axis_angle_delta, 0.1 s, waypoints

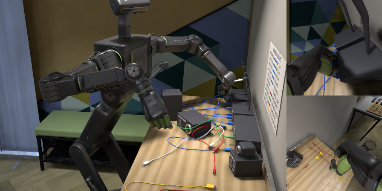R 421 -393 290, 29 47 -84, 60 -77 -22, 8, tips 18 31 106, 18 64 108, 6 44 74, -10 40 66, -21 39 60. L 413 575 51, 3 16 -99, 42 -90 -13, 8, tips 11 -31 123, 23 -54 125, 7 -56 125, -10 -43 56, -22 -42 51. Base. Camera 822 -1387 794, -43 84 -35, 89 45 0

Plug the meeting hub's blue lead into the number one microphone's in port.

right position: 0.1 0.1 0.0; rotation: -0.48 0.29 -0.83 0.7; gripper: 0.8; thumb: 0.0 0.0 0.0; index: 0.0 0.0 -0.1; middle: 0.0 0.0 0.0; ring: 0.0 0.0 0.0; little: 0.1 0.0 -0.1
left position: 1.2 0.1 0.1; rotation: -0.89 -0.45 -0.04 9.4; gripper: 0.0; thumb: 1.3 -5.2 -3.4; index: -0.7 2.8 -1.7; middle: -0.3 2.8 -2.0; ring: 0.0 0.1 0.0; little: 0.0 0.0 0.0
base: 0.0 0.0 0.0
